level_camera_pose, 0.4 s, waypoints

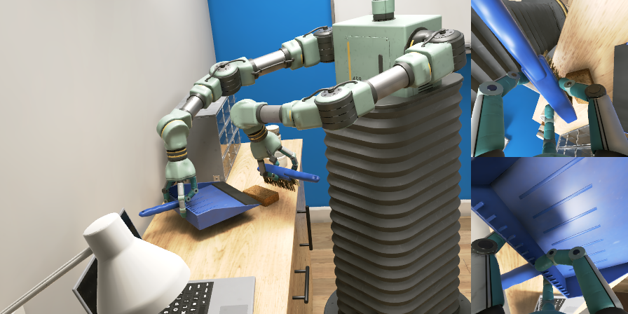R -239 677 1454, 1 100 -10, 89 -6 -46, 71, tips 0 -58 147, -12 -7 115, -52 25 146. L 57 622 1512, 34 89 29, -68 45 -58, 59, tips 0 26 148, 38 -21 146, -37 -22 147. Camera 1542, -5 35 94, 99 13 0
R440669613501600490589494454071t500500500i500500500m500500500 L514655628534589529432545442059t500500500i500500500m500500500

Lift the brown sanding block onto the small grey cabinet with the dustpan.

R440669613501600490589494454072t500503500i494497491m504503500 L511657631536588531433547443044t500483493i498512498m503513498
